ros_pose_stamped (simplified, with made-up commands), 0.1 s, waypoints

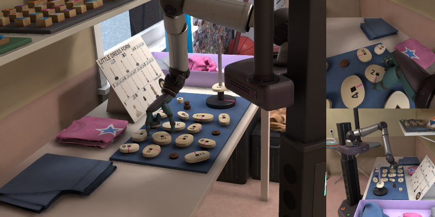R 365 315 57, -40 5 -91, 12 99 0, 53, tips 15 0 125, 15 94 125, 6 44 74, -10 40 66, -21 39 60. Base. Camera -1131 863 783, 87 -33 -37, -38 -92 -7
pose: {position: {x: 0.3653, y: 0.3154, z: 0.0567}, orientation: {x: -0.057, y: -0.977, z: -0.013, w: 0.206}}
gripper: {position: 0.0534}
thumb: {thumb_x: 0.0146, thumb_y: 0.0002, thumb_z: 0.1247}
index: {index_x: 0.0154, index_y: 0.0936, index_z: 0.1254}
middle: {middle_x: 0.0064, middle_y: 0.0436, middle_z: 0.0738}
ring: {ring_x: -0.0096, ring_y: 0.0403, ring_z: 0.0657}
little: {little_x: -0.0211, little_y: 0.0389, little_z: 0.0596}
base: {forward: 0.0000, left: 0.0000, turn_left: 0.000}

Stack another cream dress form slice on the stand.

pose: {position: {x: 0.3644, y: 0.3148, z: 0.0358}, orientation: {x: -0.061, y: -0.976, z: -0.011, w: 0.208}}
gripper: {position: 0.0545}
thumb: {thumb_x: 0.0147, thumb_y: 0.0004, thumb_z: 0.1248}
index: {index_x: 0.0144, index_y: 0.0939, index_z: 0.1253}
middle: {middle_x: 0.0064, middle_y: 0.0435, middle_z: 0.0730}
ring: {ring_x: -0.0096, ring_y: 0.0414, ring_z: 0.0656}
little: {little_x: -0.0208, little_y: 0.0388, little_z: 0.0596}
base: {forward: -0.0008, left: -0.0002, turn_left: 0.000}
